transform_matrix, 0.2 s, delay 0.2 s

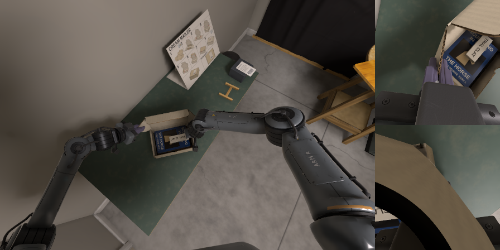R 496 -73 31, 22 6 -97, 9 -100 -4, 23. L 517 183 175, 45 -50 -73, -76 -65 -3, 6. Base. Head -8 68. Camera 216 -8 884, 37 -5 -93, -14 -99 0
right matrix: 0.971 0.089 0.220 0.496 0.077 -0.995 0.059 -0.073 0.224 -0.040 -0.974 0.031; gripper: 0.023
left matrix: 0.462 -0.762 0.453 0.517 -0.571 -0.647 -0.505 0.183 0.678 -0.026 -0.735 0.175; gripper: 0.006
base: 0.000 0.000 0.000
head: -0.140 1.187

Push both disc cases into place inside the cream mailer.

right matrix: 0.971 0.088 0.222 0.496 0.077 -0.995 0.058 -0.067 0.226 -0.039 -0.973 0.029; gripper: 0.024
left matrix: 0.462 -0.763 0.451 0.516 -0.573 -0.646 -0.505 0.183 0.677 -0.025 -0.736 0.176; gripper: 0.000
